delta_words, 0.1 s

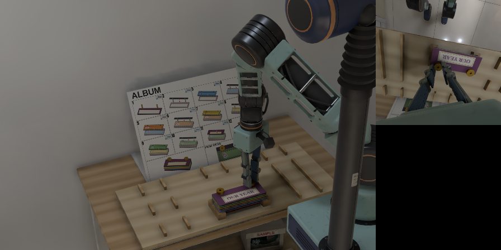R 133 1124 1489, 0 100 -1, -68 0 -74, 21. Base. Camera 1214, -3 53 85, 100 5 0

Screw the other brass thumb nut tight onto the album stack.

R down 2 cw 28 close 6 B500500500
